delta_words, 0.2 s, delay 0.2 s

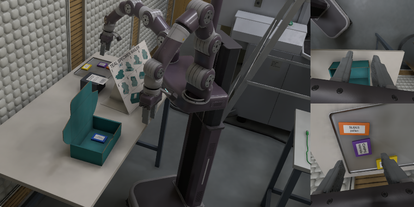R -224 1007 2077, -12 99 4, -31 0 -95, 76. L 66 812 1108, 1 100 0, -50 1 -87, 40. Base. Camera 1125, 6 55 83, 99 -11 0

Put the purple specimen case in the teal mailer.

R left 3 down 21 near 1 tipaway 0 close 3 L right 1 down 1 near 2 B500500500
